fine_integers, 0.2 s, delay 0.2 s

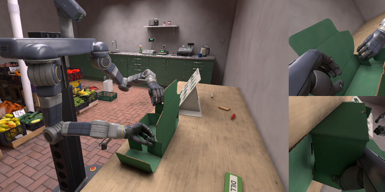R 519 -127 60, 90 -3 -43, 4 100 2, 0, tips 14 42 124, 19 55 126, 3 54 126, -11 42 118, -28 49 110. L 476 96 159, 22 -49 -84, -50 69 -53, 12, tips 16 -37 122, 21 -62 124, 4 -64 125, -13 -66 122, -28 -68 109. Base. Camera 672 -700 503, -29 89 -34, 95 31 1
51898,-12699,5953,558,20155,-8,0,1412,4240,12354,1919,5487,12608,285,5359,12586,-1145,4184,11823,-2789,4887,10963,47590,9554,15895,-8694,28236,-8523,1151,1585,-3661,12215,2066,-6173,12426,421,-6450,12463,-1297,-6641,12174,-2779,-6800,10942,0,0,0

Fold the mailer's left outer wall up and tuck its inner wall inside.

52049,-12635,4387,392,20288,84,0,1919,7029,10955,1963,3599,11800,439,4414,12117,-1231,4651,12124,-2772,4973,10962,45760,7554,14783,-12119,27140,-6868,2232,1450,-2779,12461,2065,-6566,12514,421,-6550,12563,-1299,-6634,12177,-2770,-6784,10940,-7,-5,0
